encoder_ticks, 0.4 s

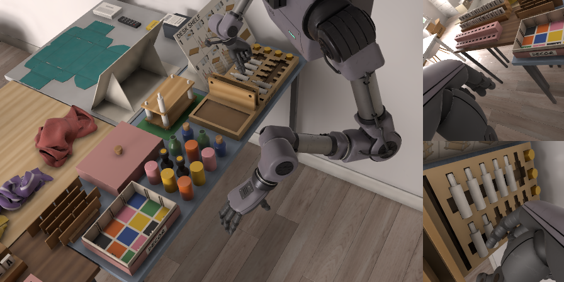R joints -55 49 110 50 -72 129, 33 -433 159, -7 64 -76, -60 -64 -48, 21, tips 15 22 124, 23 71 125, 5 44 74, -11 40 66, -27 38 59. L joints -22 12 136 8 -81 0, 333 300 322, -6 7 -100, -99 13 7, 96, tips 15 12 123, 26 -105 124, 5 -106 125, -16 -106 122, -40 -102 103. Torso joints 725. Base. Camera 564 931 1377, -17 -65 -75, -93 35 -9
1419,2610,3303,2622,1231,3517,21,15,22,124,23,71,125,5,44,74,-11,40,66,-27,38,59,1800,2187,3598,2142,1132,2052,96,15,12,123,26,-105,124,5,-106,125,-16,-106,122,-40,-102,103,725,0,0,2048

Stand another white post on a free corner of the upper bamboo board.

1578,2406,3059,2478,1001,3482,21,15,22,124,23,71,125,5,44,74,-11,40,65,-27,38,59,1801,2186,3597,2141,1132,2051,96,15,12,123,26,-105,124,5,-106,125,-16,-106,122,-40,-102,103,725,0,0,2048
